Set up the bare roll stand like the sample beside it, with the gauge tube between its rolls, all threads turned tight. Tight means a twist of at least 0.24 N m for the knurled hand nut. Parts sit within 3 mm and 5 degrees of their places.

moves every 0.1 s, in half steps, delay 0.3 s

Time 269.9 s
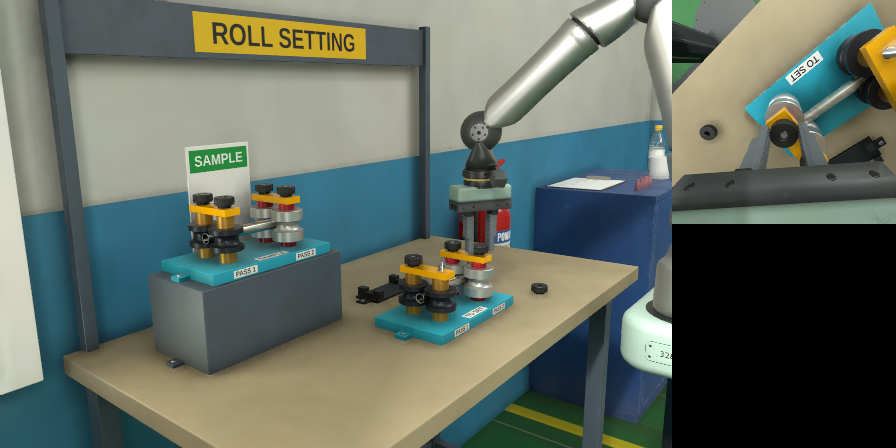C511 R567575538501600501401501483033e632460511

R498500501499616503500
R498500501501616502500
R498500501501616502500
R498500501501618502500
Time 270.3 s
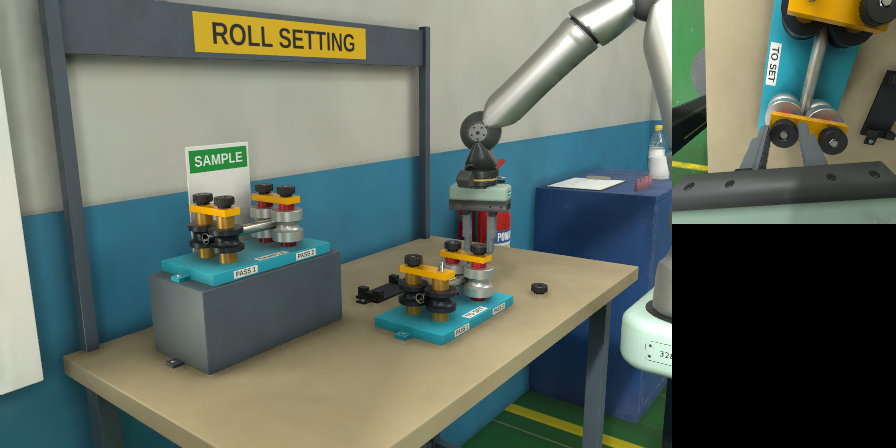C511 R567575538500600500423500564033e630459509

R500500500501616502500e498500494
R500500500503616501500
R500500500503616501500
R499500498500616500500
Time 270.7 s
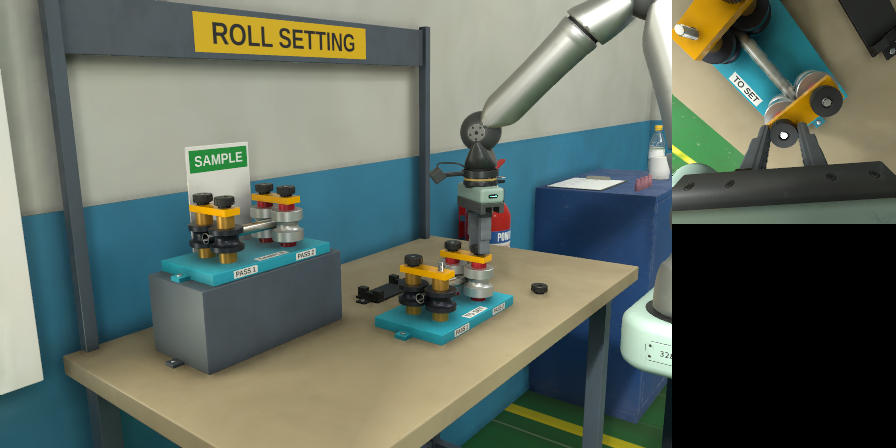C511 R567575539500600500501500600033e629459506

R499500498500616500500
R499500498500616500500
R499500498500616500500
R499500498501616502500e498500497
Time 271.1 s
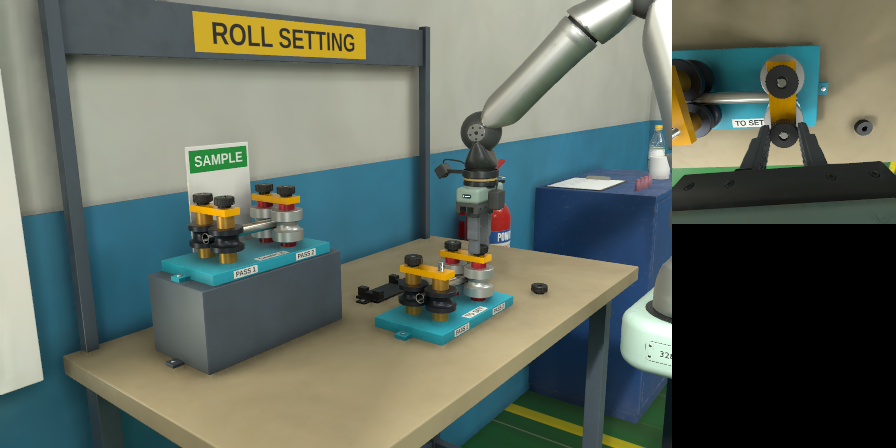C511 R567575539500600500579500562033e628459504

R499500498501616502500
R499500498500616500500
R497500499501616502500
R497500499501616502500
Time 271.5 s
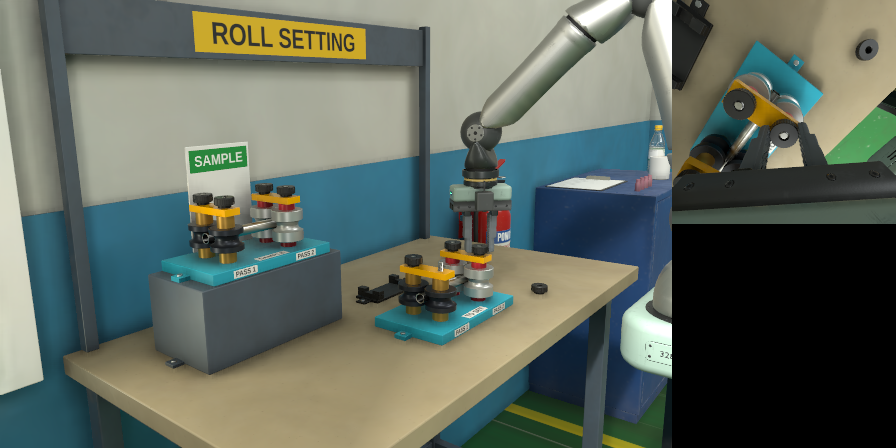C511 R567575539500600501597500478033e627459503

R497500499501616502500
R497500499501608502510
R497500499501568502509
R497500499501524502500
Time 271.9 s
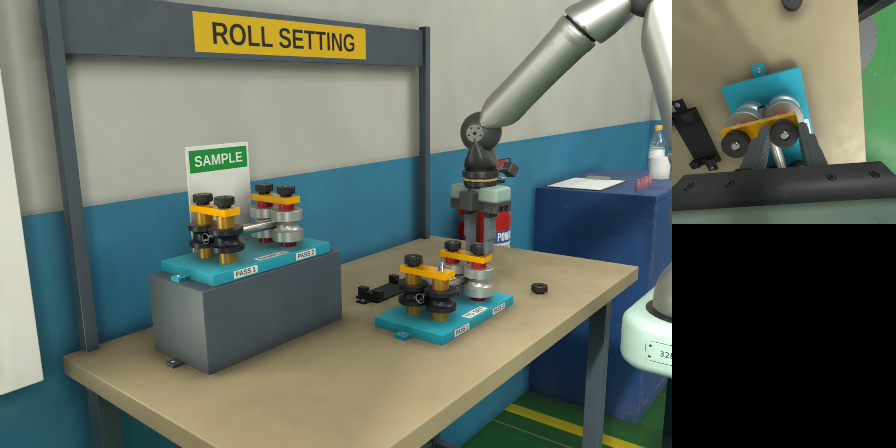C511 R567575539501600500544500410033e625459501

R500500500
R500500500500492500500e506500506
R500500500500456500500
R501500502500418500500
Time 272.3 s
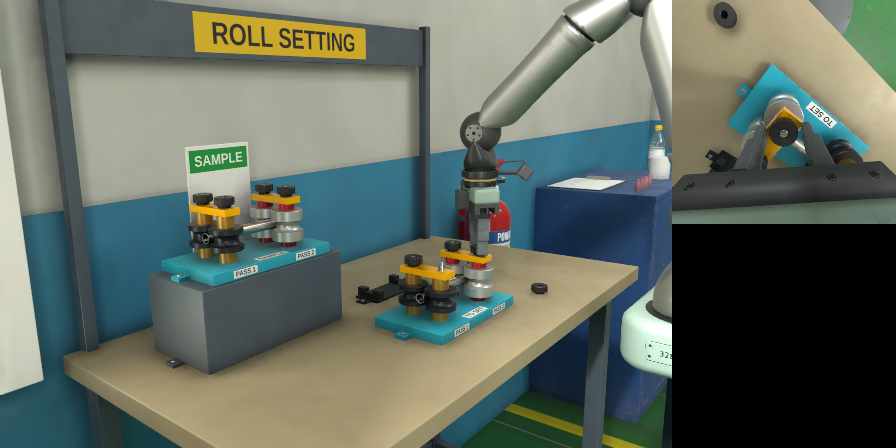C511 R567575538500600500504500400042e625459500

R500500500500402500500
R500500500500400500500
R500500500500400500500
R500500500502400499500
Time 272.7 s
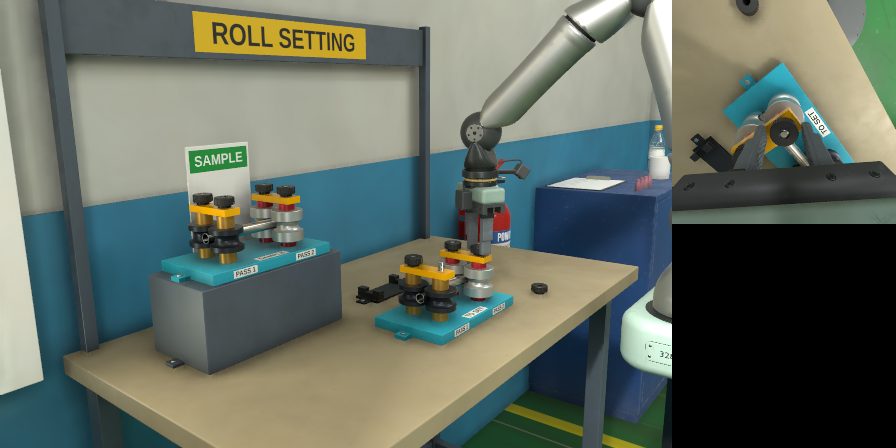C511 R567575538500600500545500411042e626459501

R500500500502400499500e506500510
R500500500499400498500
R501500502499400498500
R500500500500400500500
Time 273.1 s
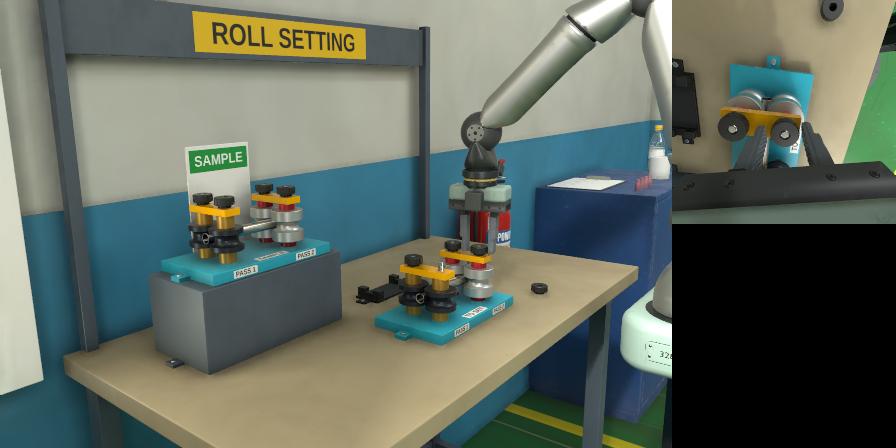C511 R567575538500600501594501467042e627459503

R502500499500400500500
R500500500499408498500
R499500498500442500500
R500500500500480500500
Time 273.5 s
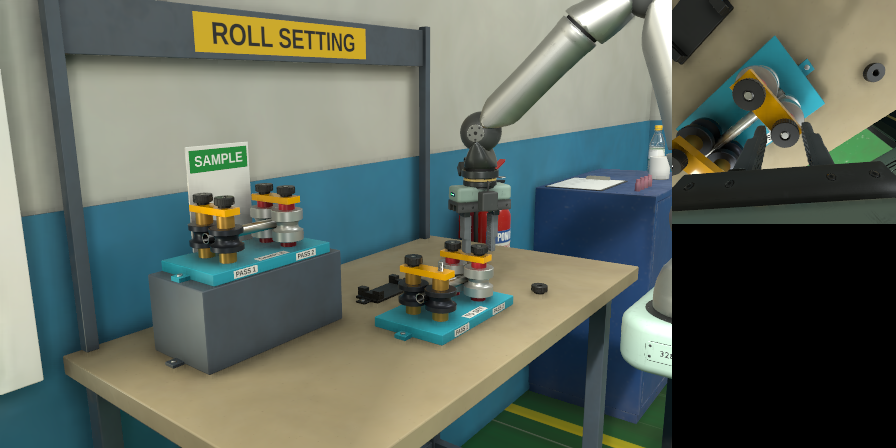C511 R567575539500600501591500542042e628459504

hold
hold
R500500500500504500460
R500500500500512500460
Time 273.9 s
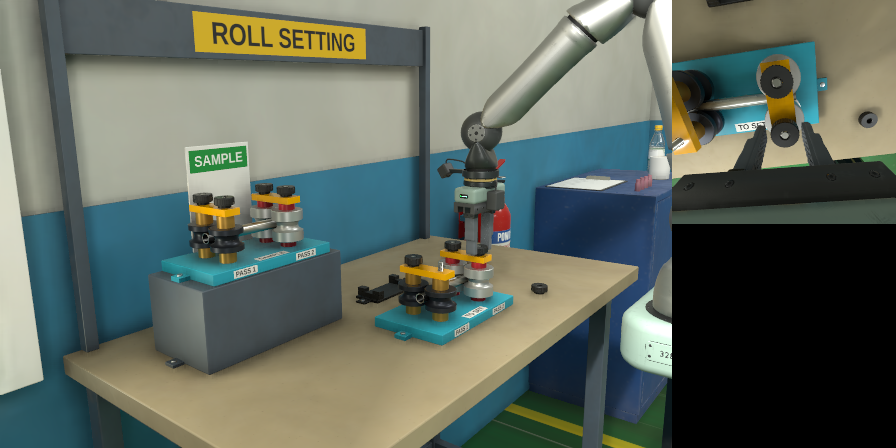C511 R567575538500600500571500571042e628459504

R500500500500544500460
R499500498500578500500
R499500498500594500500e499500498
R499500498501592502500
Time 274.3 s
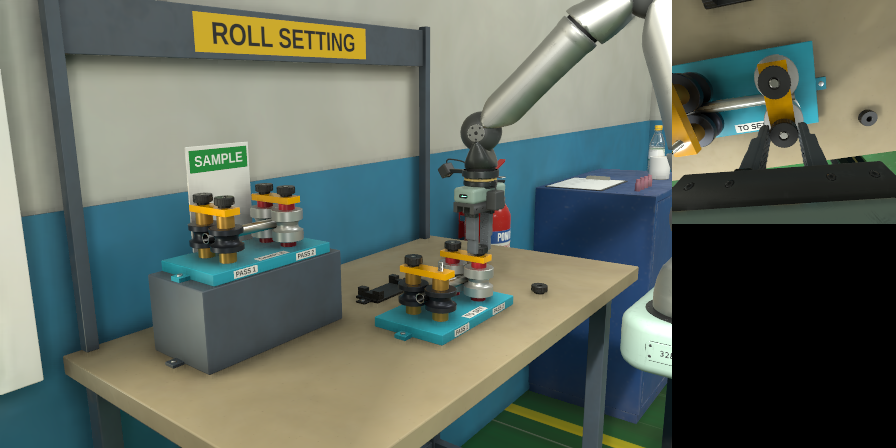C511 R567575539500600500577500564033e627459504

R499500498501572502500
R499500498500552500500
R497500499500542500500
R497500499500540500500
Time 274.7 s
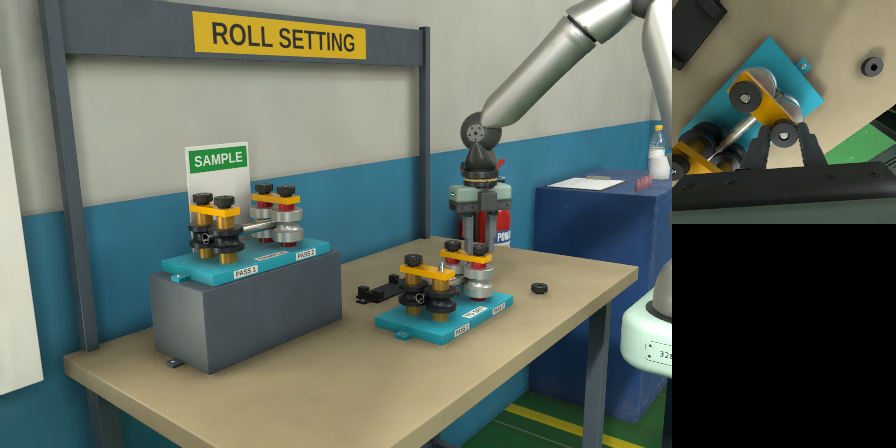C511 R567575539500600501600500503033e627459503

R497500499500540500500
R497500499501540502500
R497500499501540502500
R497500499499542503500
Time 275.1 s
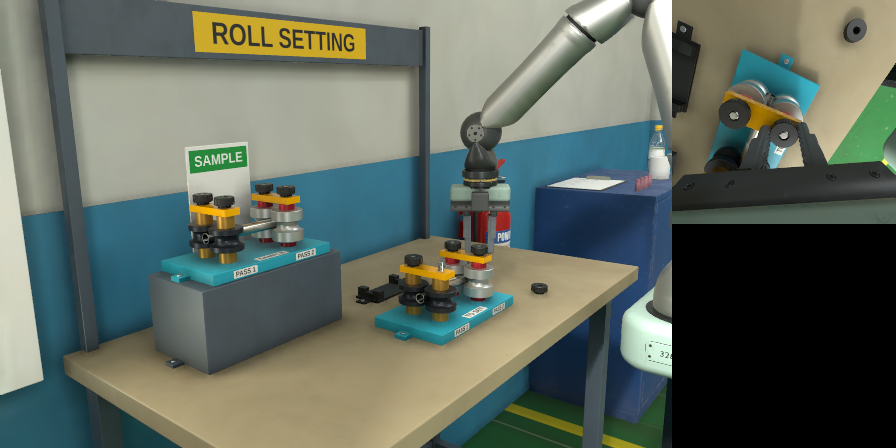C511 R567575539501600501595500470033e626459503

R497500499499542503500
R498500501500540500500
R498500501500530500500
R498500501500520500500
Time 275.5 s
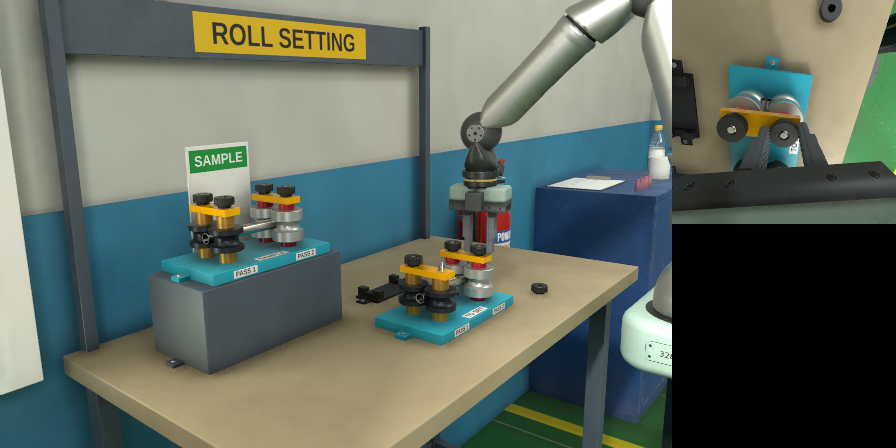C511 R567575538500600500582500442033e626459502

R500500500500498500500
hold
hold
hold
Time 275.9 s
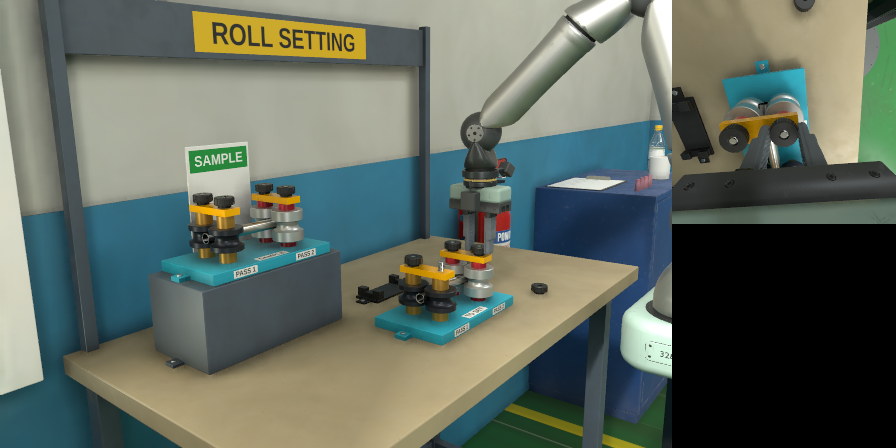C511 R567575538500600500570500429032e626459502

hold
R500500500500512500500
R500500500500530500500
R500500500498544501500
R500500500498552501500
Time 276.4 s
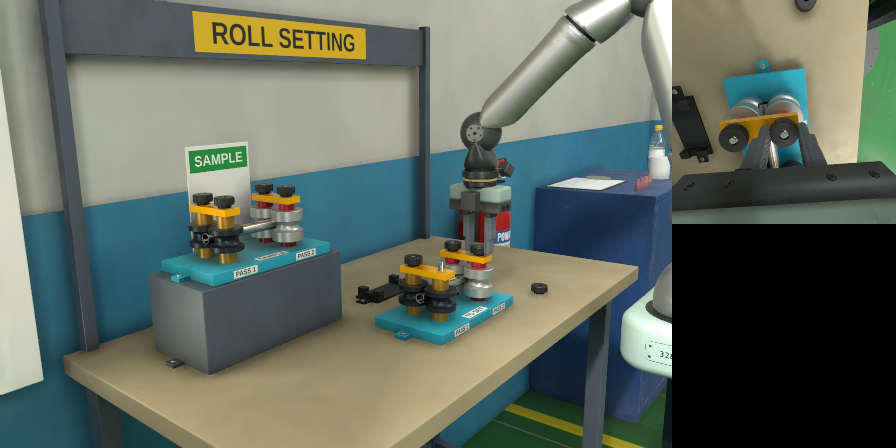C511 R567575538500600500572500430032e626459502

R500500500500554500500
R500500500502552499500
R501500502500546500500
R500500500500538500500
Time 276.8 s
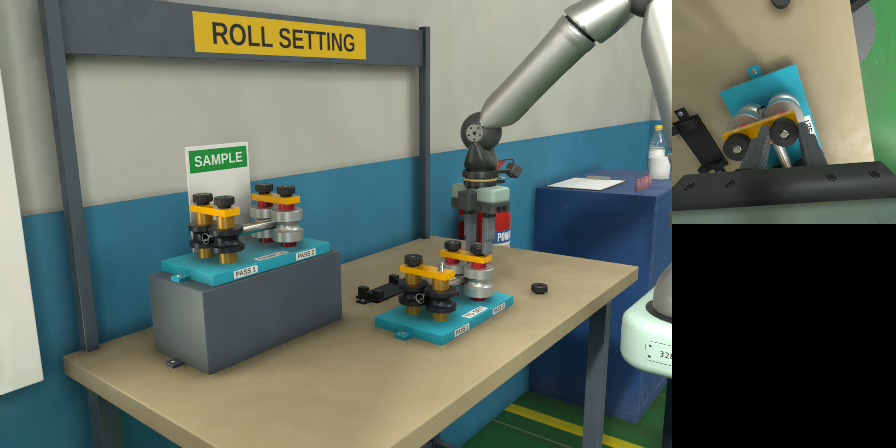C511 R567575538500600500546500411033e625459501

R500500500500524500500
R500500500
hold
hold
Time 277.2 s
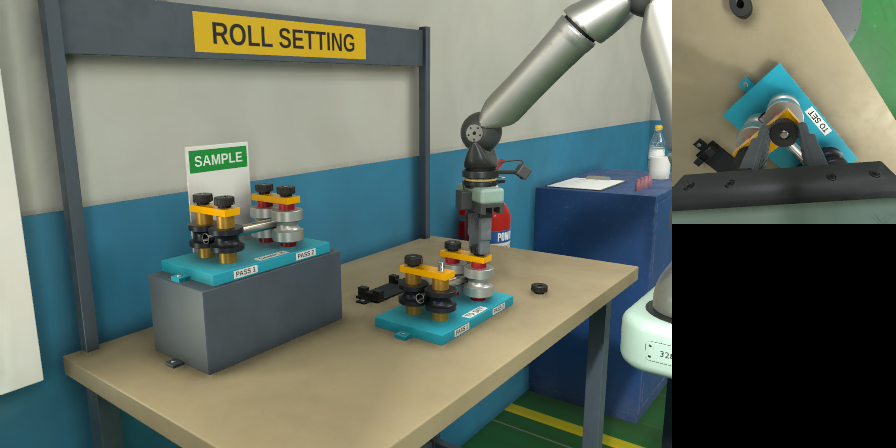C511 R567575538500600500516500401032e625459500

R500500500500502500510
hold
hold
R500500500500500500500
R500486500500494500500
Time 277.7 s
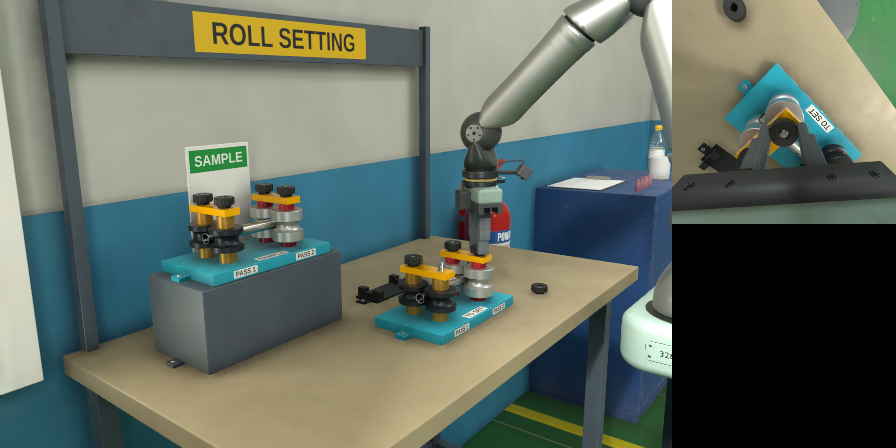C511 R567575538500600500515500401036e625459500

R500464500500484500500
R498450501500468500500
R496448505500450500500
R489454512500440500500
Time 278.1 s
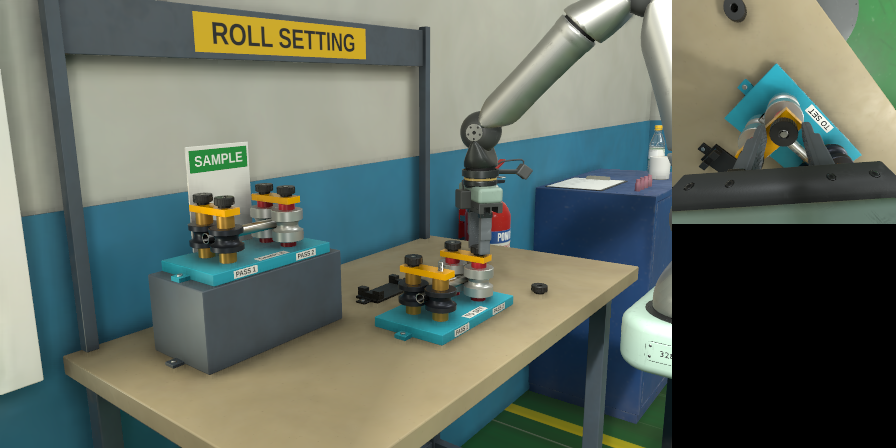C511 R567573539500600500518500402042e627458499

R480460517500436500500
R475478523500436500500
R471500528500436500500
R469520529500436500500e470514538
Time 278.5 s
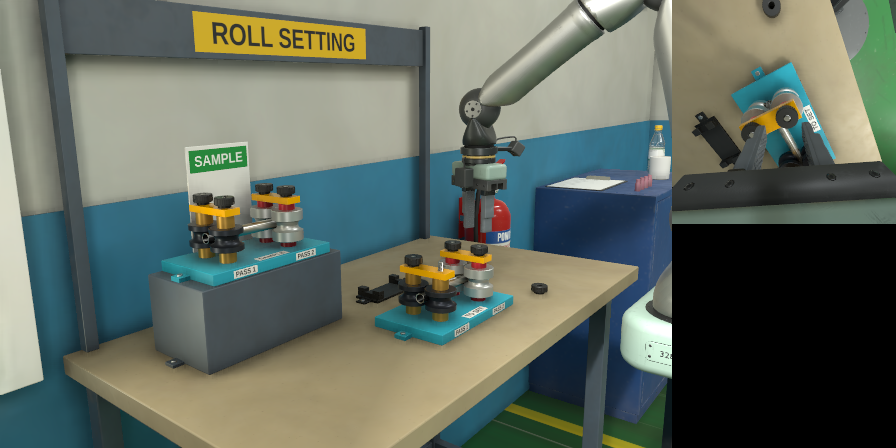C511 R565562540500600500554500416042e630457497

R469534527500436500500e469516544
R478542521500450500500
R488544510500470500500
R494538506500486500500
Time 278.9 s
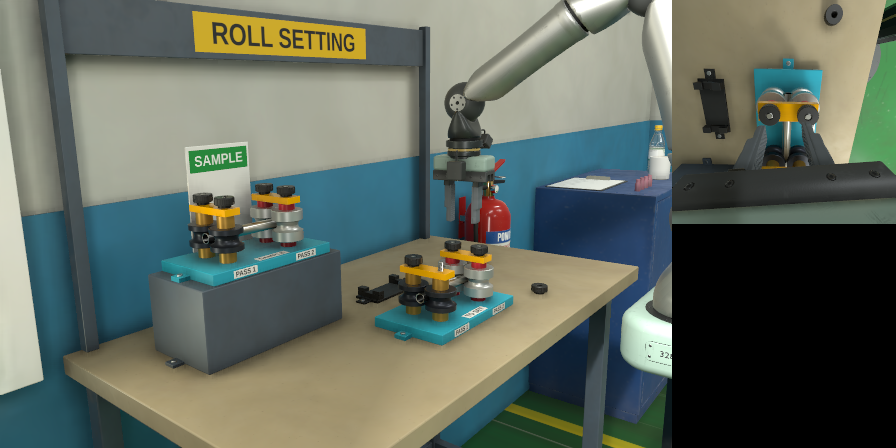C511 R559562545500600500585500447042e625459502

R499528503
R500522500
R502518499
R500512500501500502460
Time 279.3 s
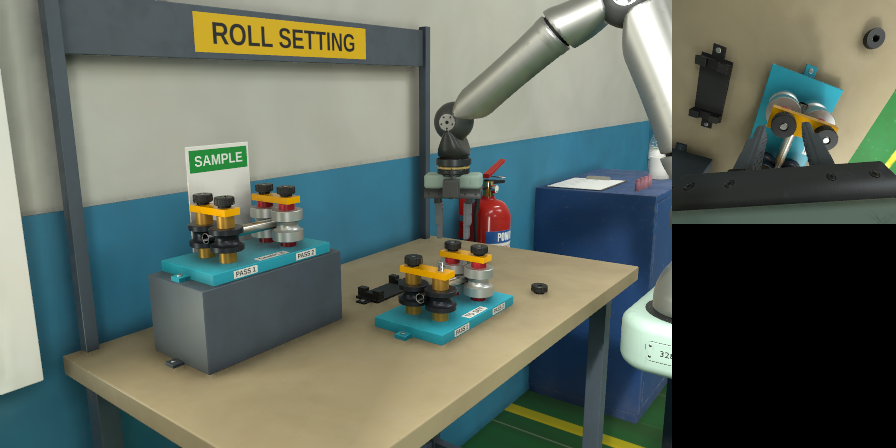C511 R556572549500600500596500471042e618462509

R500504500501500502460
R500498500500500500462
hold
hold
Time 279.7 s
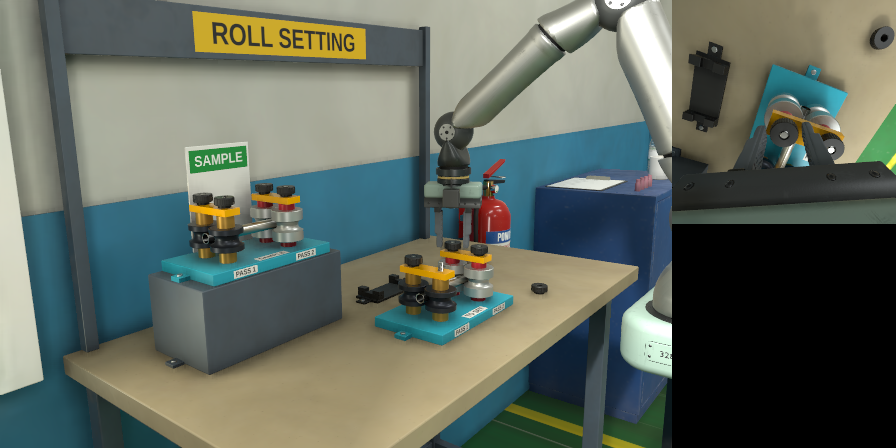C511 R556575549500600500596500471032e618463510

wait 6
R497496499
hold
hold
R497496499500518500500
R497496499500534500500
R497496499500544500500
R497496499500550500500
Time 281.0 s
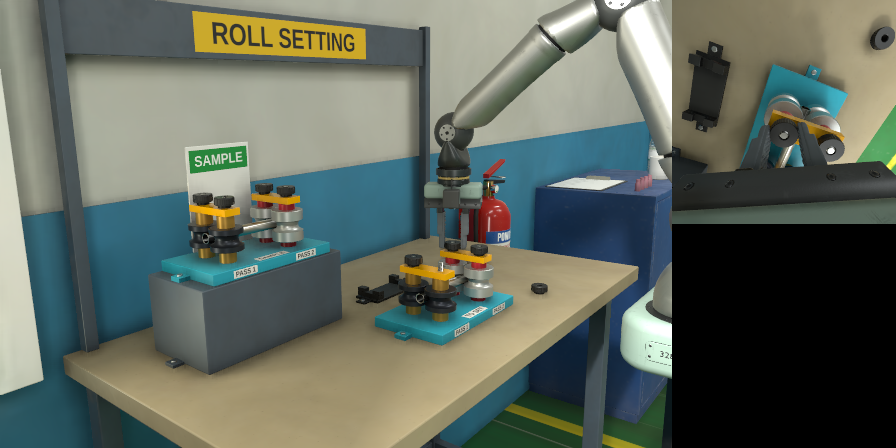C511 R556575549500600500596500471032e618463510

R498496501501554502500
R498496501501554502500
R500498500500548500500
R500498500500538500500
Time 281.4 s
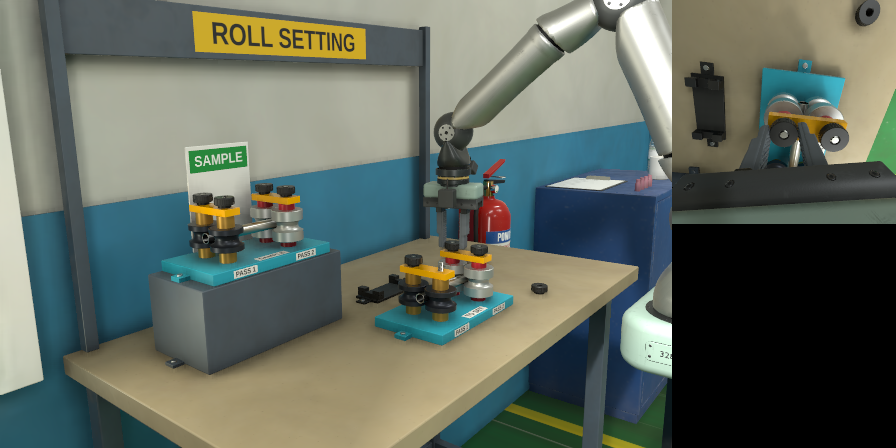C511 R556575548500600500581500441033e616463508

R500498500500522500500
R500498500500510500500
hold
hold
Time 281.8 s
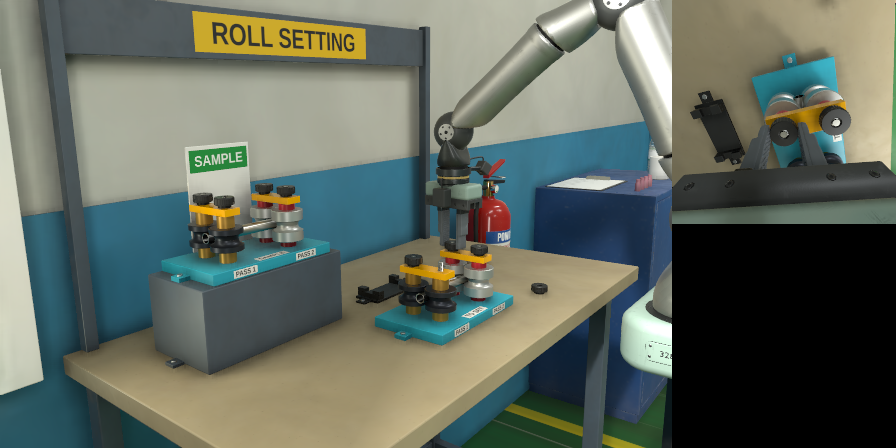C511 R556575548500600500559500420032e616463507

R500498500500502500510
hold
R500500500
R500502500500502500500
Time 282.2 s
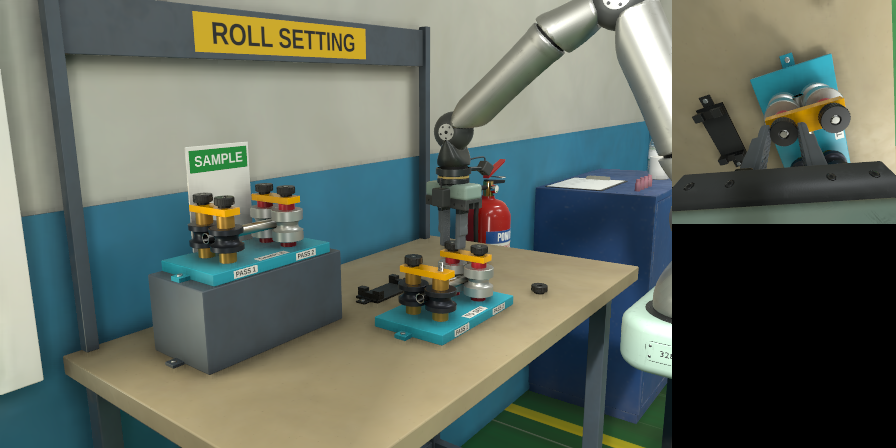C511 R556575548500600500558500419034e616463507

R502488499500500500500
R504464500500496500500
R521454503500484500500
R547458510500468500500
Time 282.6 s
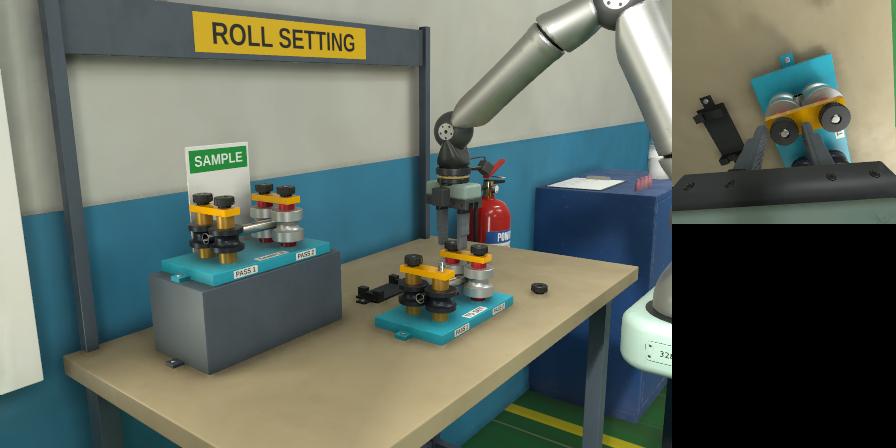C511 R556575548500600500557500418042e616462506

R566478515500454500500
R577504517500446500500
R578524519499442498500
R577534517501440497500
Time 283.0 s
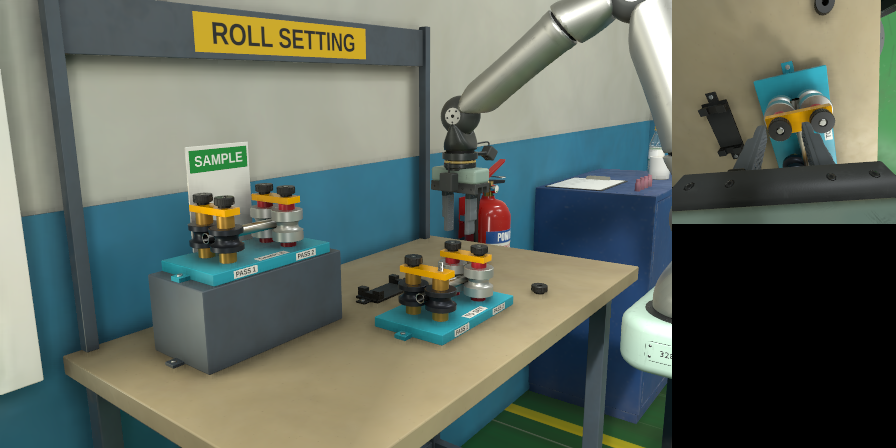C511 R563566550499600500571501430042e625459503

R575540516502438499503
R573544515500438500500
R571548514500440500500e513502520
R569552515500438500500e510504527
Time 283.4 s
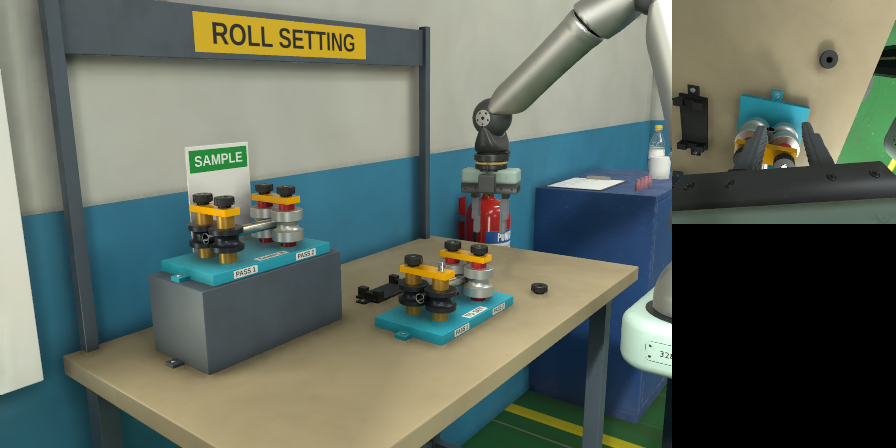C511 R580571554500600500595500468042e630458502

R566556515500444500500e503506531
R562560512499456498500e499510539
R550556511502472499500
R530546507
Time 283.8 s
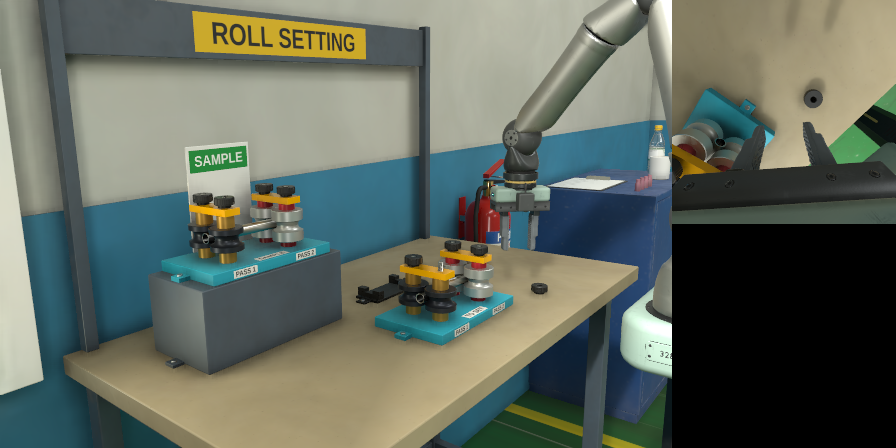C511 R594581557500600500600500508045e632458506

R514530503
R504514502
hold
hold
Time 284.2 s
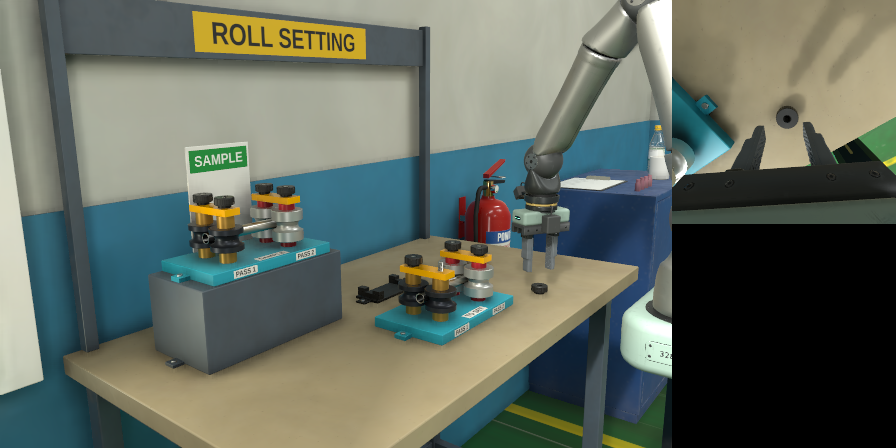C511 R604593560500600500595500530045e631461514

hold
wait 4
R500522500
R501542502497498499500
R501540502
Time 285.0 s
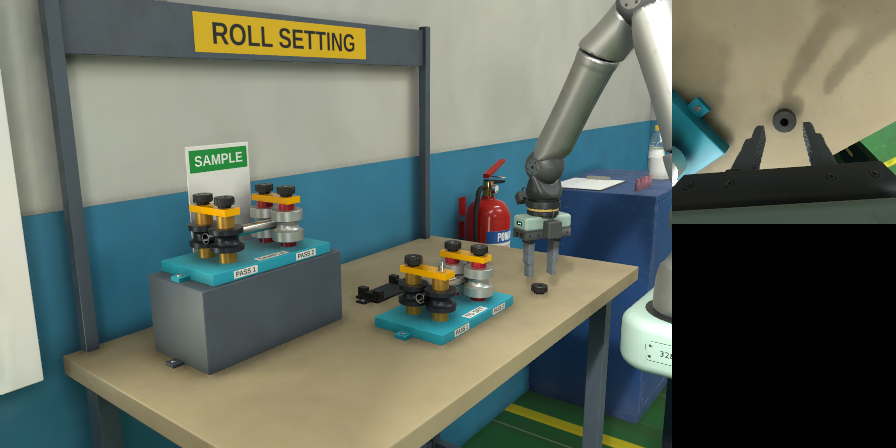C511 R605595560500600501595500530045e631461515

R500530500500500500500
R499516498
hold
hold
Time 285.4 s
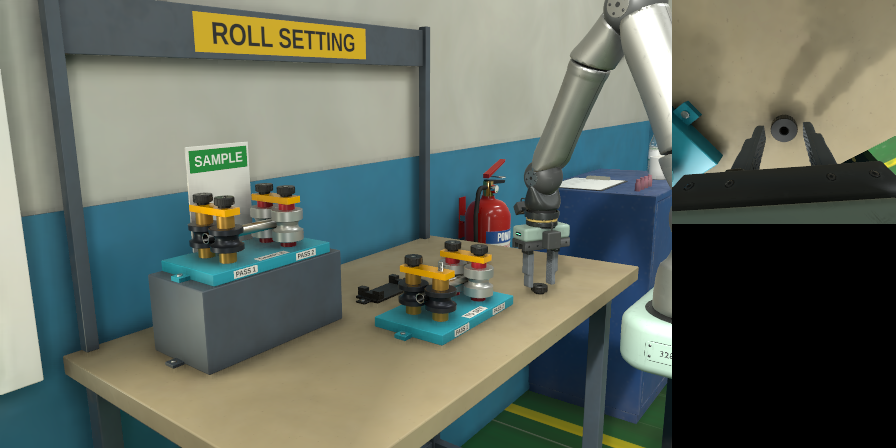C511 R605601560500600499595500531045e627464521

R500500500500500500460
R500500500500500500460
R500500500500500500460
hold
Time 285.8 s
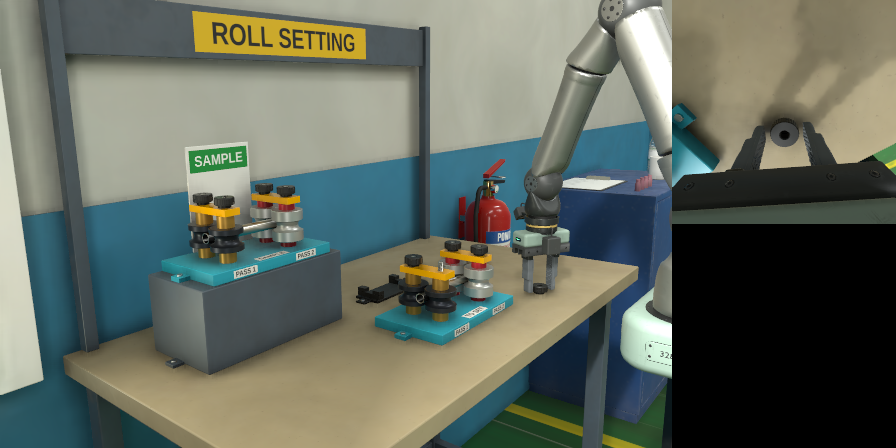C511 R605603560500600500595500531045e626465523

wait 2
R500476500500496500500
R496448498500486500500
R486424490500460500500
R475412483500432500500
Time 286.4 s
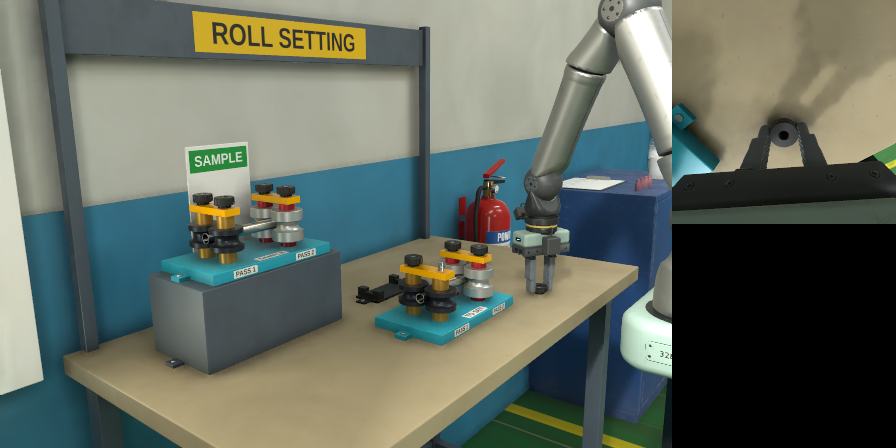C511 R605603560500600499595500531032e627464521

R468418475500414500500
R463432472500406500500
R456444469500404500500
R452450466500404500500
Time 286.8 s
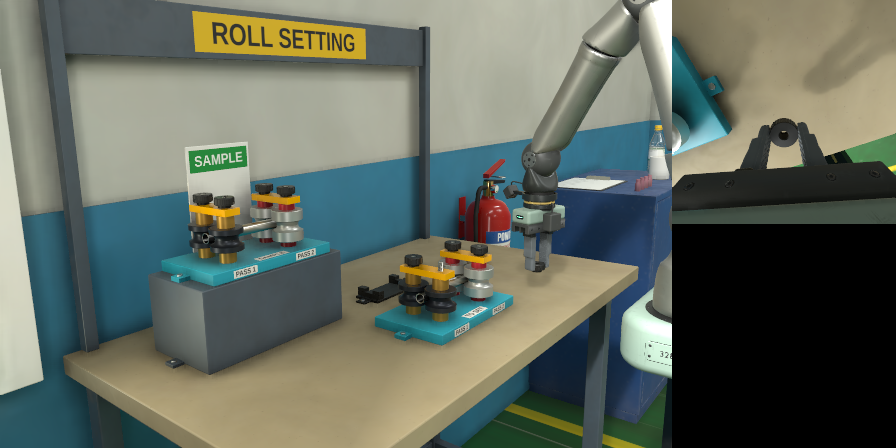C511 R601586557500600500576500565032e635458506

R450458463500404500500
R446462461498402501500
R445464459498402501500
R445468459500402500500
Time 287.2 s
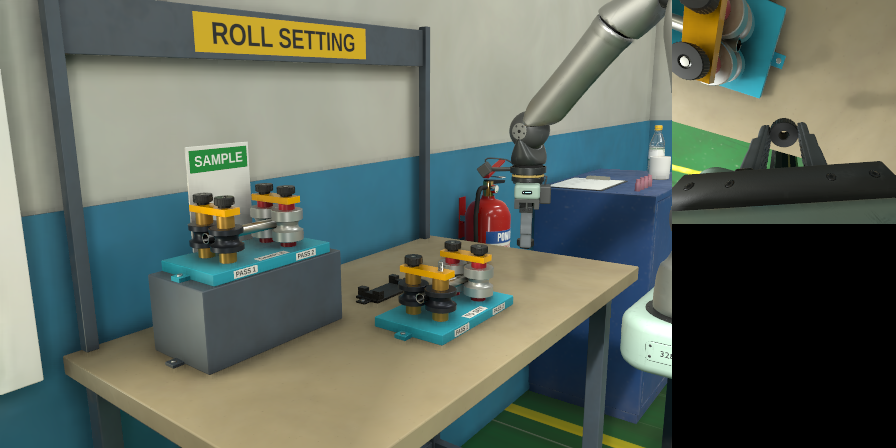C511 R591573550500600501513499599032e637456497

R442472457500402500500
R442476457500404500500
R442480457500404500500
R439482456500402500500
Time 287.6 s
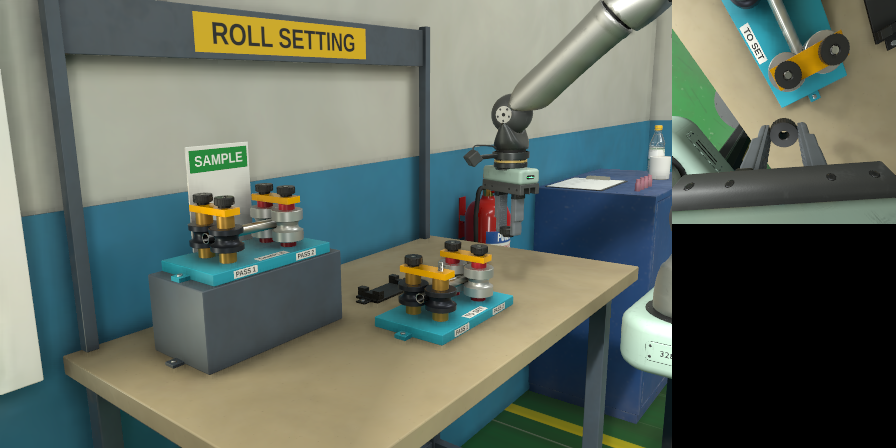C511 R579566540500600500441500581032e637456494

R438486454500402500500
R438488454500404500500e481504519
R433494450498404501500e475506528
R429502448498408501500e466510531
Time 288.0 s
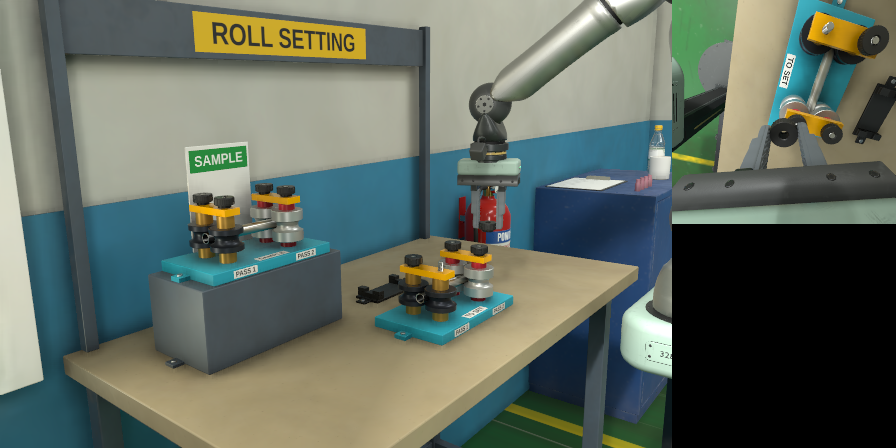C511 R566561530500600500402500519032e634456494

R427518445500430500500e454516536
R437532453500458500500
R459540469498480501500
R481536486
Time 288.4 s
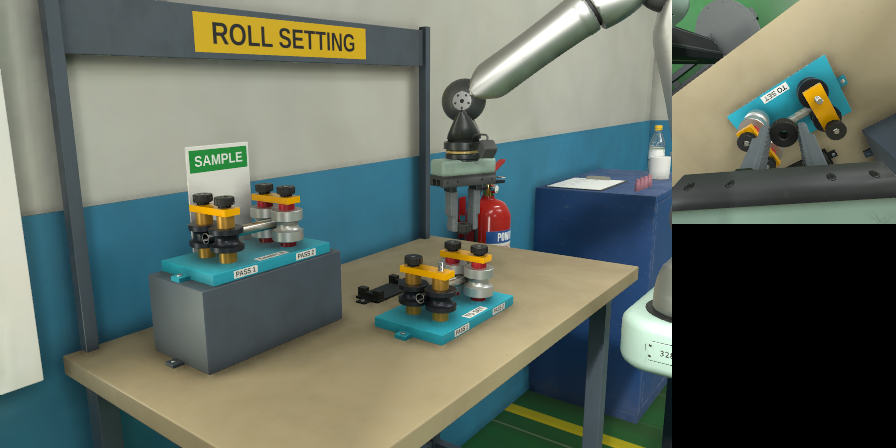C511 R551561519500600500413501451032e626459501

R495522496
hold
hold
hold
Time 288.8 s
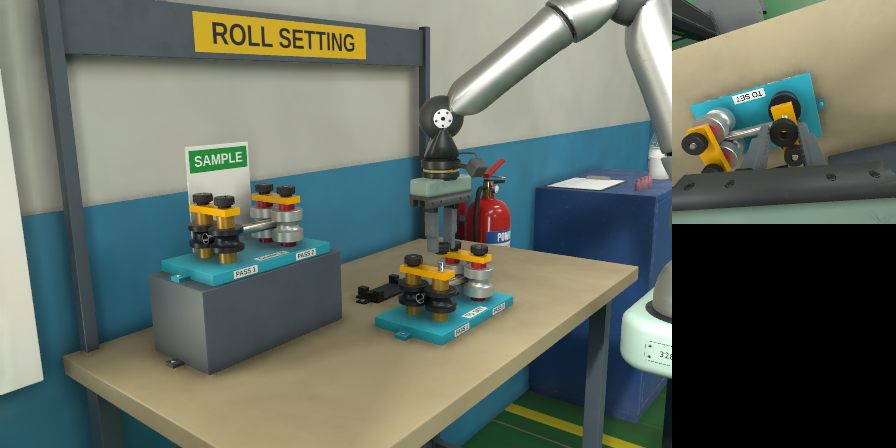C511 R543569513500600500421500439032e619462506

R500500500
hold
R500504500
R500508500
R500512500501500502500
R500512500
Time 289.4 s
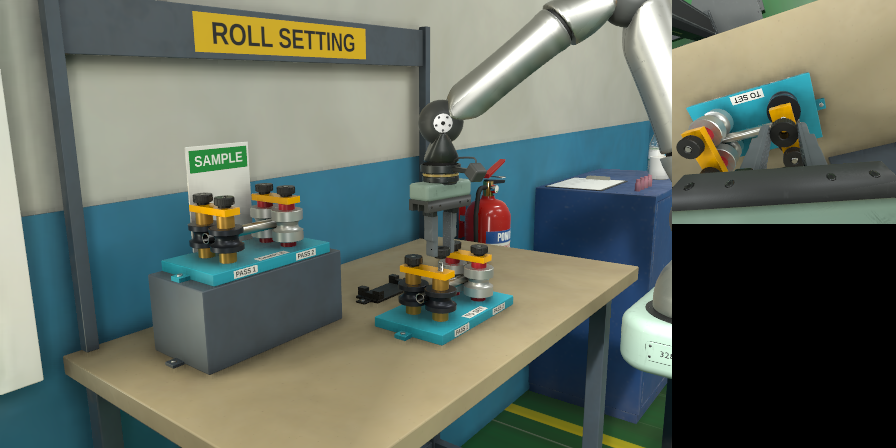C511 R543569513500600500420500440032e619462506

R500510500
R500510500
R500510500
R500510500
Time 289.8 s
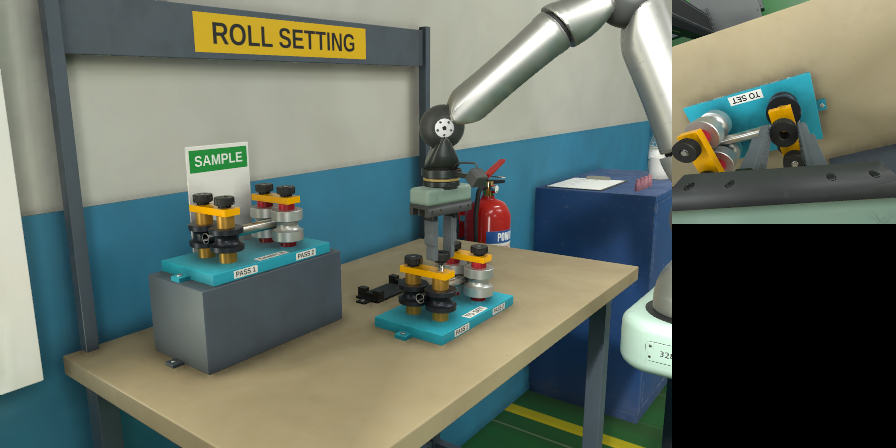C511 R543572513499600500420500439032e618462507

R500510500
R500510500
R500500500
hold
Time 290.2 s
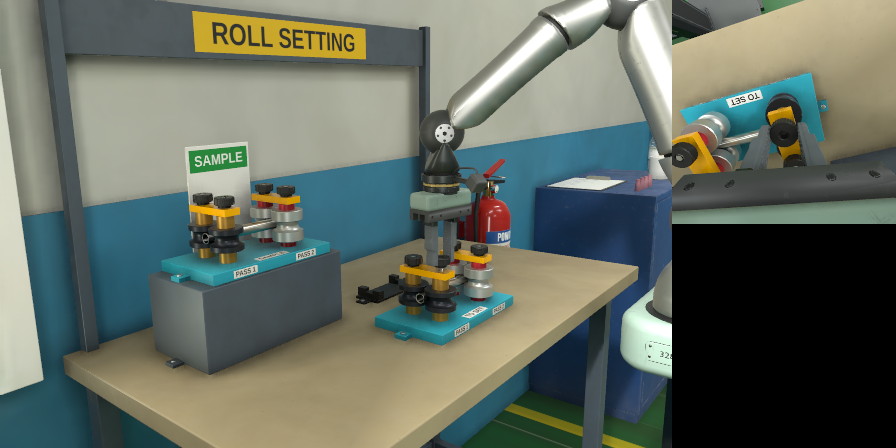C511 R543574513500600500420500440032e617463507

hold
hold
hold
hold
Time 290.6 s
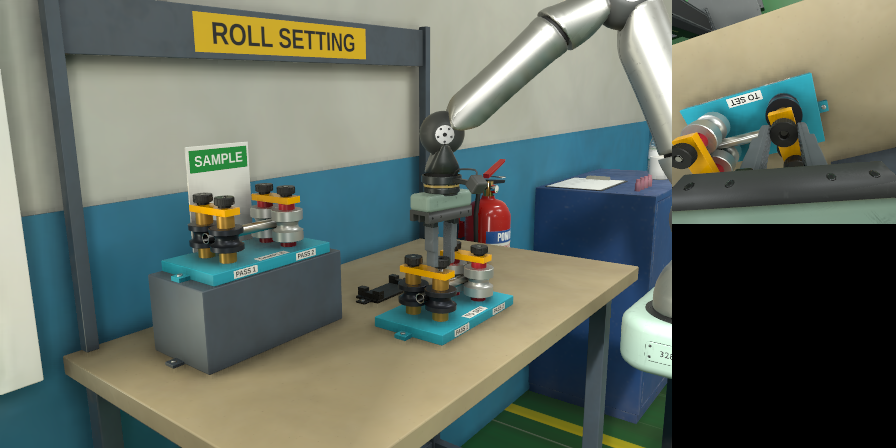C511 R543574513499600500420500440032e617462507

R499500498500550500500
R499502498499600498500
R499502498499614498500
R499502498500616500500
R499502498500618500500
R499502498500618500500
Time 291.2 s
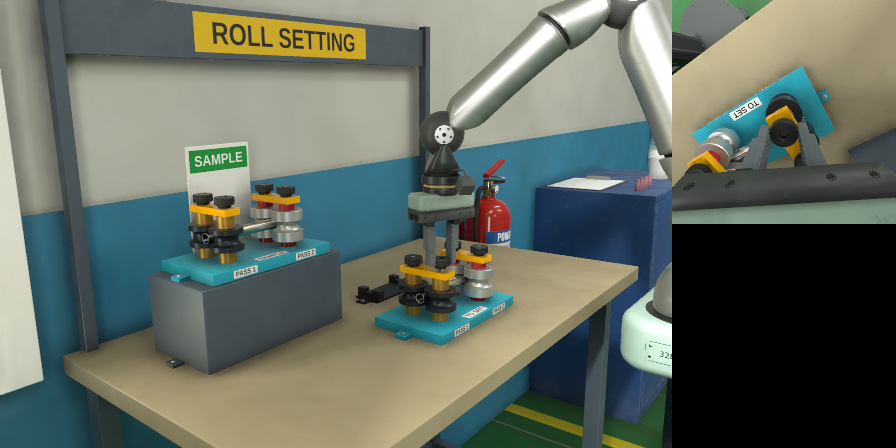C511 R543574513500600500401500483032e616462504

R499502498500616500500
R499502498500616500500
R499502498500618500500e495500492
R499502498500618500500
